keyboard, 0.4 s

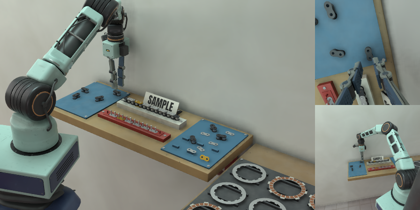R -162 898 1901, 0 100 -1, 61 0 79, 26. Base. Camera 1846, 0 47 89, 100 0 0

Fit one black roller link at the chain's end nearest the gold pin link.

> a6 f10 w11
